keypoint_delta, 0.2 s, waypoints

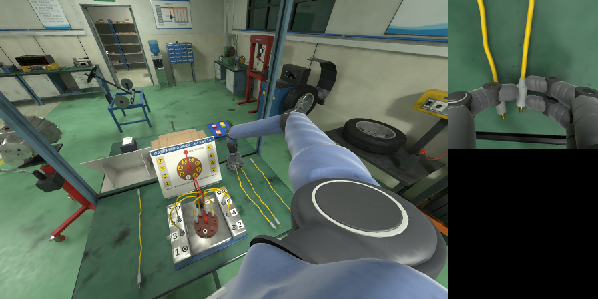R 93 922 862, 15 99 6, -97 15 -19, 8, tips 0 -18 160, 15 11 160, -15 14 160. Base. Head -40 39. Camera 1732, 0 64 77, 100 0 0

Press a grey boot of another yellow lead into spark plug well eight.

R500480500493501499507499501t500521486i500486491m500484491 B500500500 E500500
